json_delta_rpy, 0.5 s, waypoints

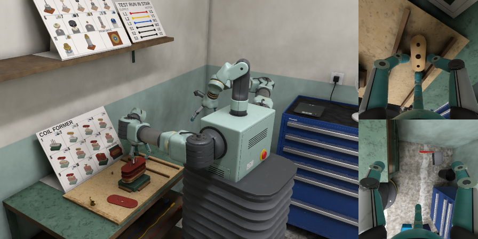R 430 -356 205, 39 -14 -91, -28 -96 2, 142, tips 0 -82 147, 71 41 147, -71 41 147. L 589 3 32, 0 0 -100, 90 -43 0, 43, tips 0 30 147, 26 -15 146, -25 -15 146. Camera -520 998 878, 59 -71 -39, -76 -65 1

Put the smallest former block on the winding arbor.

{"right": {"position": {"x": 0.1, "y": 0.0, "z": 0.0}, "thumb": {"thumb_x": 0.0, "thumb_y": 0.1, "thumb_z": 0.0}, "index": {"index_x": -0.1, "index_y": 0.0, "index_z": 0.0}, "middle": {"middle_x": 0.1, "middle_y": 0.0, "middle_z": 0.0}}, "left": {"position": {"x": 0.2, "y": 0.3, "z": -0.7}, "grip": 0.13, "thumb": {"thumb_x": 0.0, "thumb_y": -8.9, "thumb_z": 0.0}, "index": {"index_x": -6.6, "index_y": 3.9, "index_z": 0.0}, "middle": {"middle_x": 6.5, "middle_y": 3.4, "middle_z": 0.1}}}
